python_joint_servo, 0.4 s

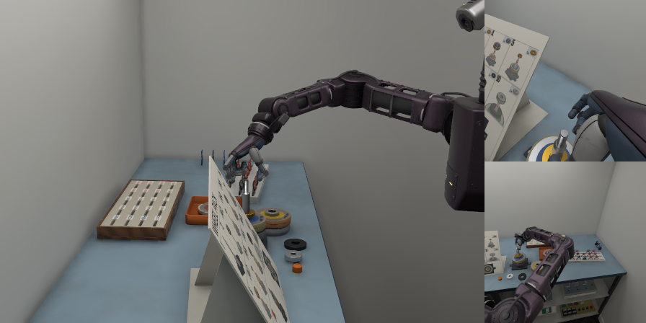R joints 101 36 -106 86 110 -38 27, 575 -26 1073, -20 42 -89, 91 42 0, 36, tips 13 6 94, 12 73 95, 5 36 63, -8 34 56, -18 33 50. Torso joints 705. Base. Camera 385 1322 1492, 14 -95 -26, -99 -15 2
arm.servo_j([1.764, 0.636, -1.846, 1.507, 1.914, -0.655, 0.467])
arm.gripper.move(0.036)
arm.move_thumb(0.013, 0.006, 0.094)
arm.move_index(0.012, 0.073, 0.095)
arm.move_middle(0.005, 0.036, 0.063)
arm.move_ring(-0.008, 0.034, 0.056)
arm.move_little(-0.018, 0.033, 0.050)
torso.move(0.705)
base.move(0.000, 0.000, 0.000)

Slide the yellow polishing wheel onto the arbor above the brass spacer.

arm.servo_j([1.868, 0.800, -1.861, 1.650, 1.863, -0.704, 0.588])
arm.gripper.move(0.031)
arm.move_thumb(0.013, 0.010, 0.094)
arm.move_index(0.013, 0.069, 0.094)
arm.move_middle(0.005, 0.036, 0.062)
arm.move_ring(-0.008, 0.034, 0.055)
arm.move_little(-0.017, 0.033, 0.050)
